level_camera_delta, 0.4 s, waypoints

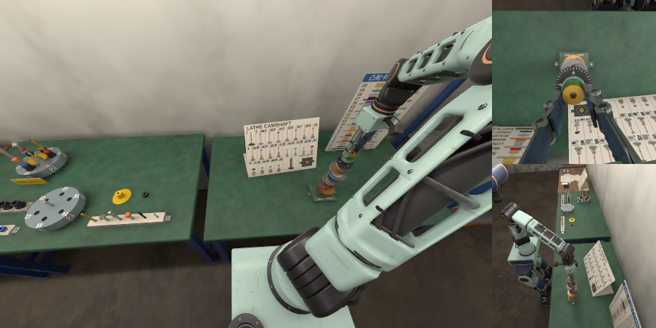R 412 464 438, 0 100 0, -94 0 -33, 32. Base. Camera 805, 0 78 63, 100 0 0

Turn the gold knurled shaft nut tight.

R497500497500600499468 B500500500
